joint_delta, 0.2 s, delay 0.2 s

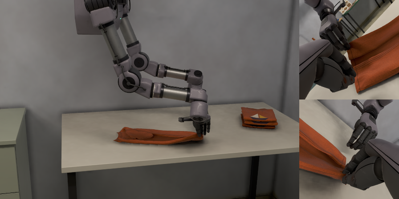R joints 15 -3 67 51 -76 -97, 470 -82 64, 13 27 -96, 7 96 28, 0, tips 15 41 125, 21 54 126, 5 53 127, -11 47 122, -28 48 109. L joints 16 -4 65 51 -77 -99, 470 70 63, 12 -28 -95, -4 96 -28, 0, tips 13 -44 123, 21 -52 125, 5 -52 126, -11 -51 122, -29 -52 109. Torso joints 648. Base. Camera 343 -1796 730, -6 96 -28, 100 7 1

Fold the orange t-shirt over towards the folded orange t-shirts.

Rt505533484i499481491m500489494r499501500l500501500 L505488495470503510525t500521501i502481502m500478503r499485500l497486501 B500500500
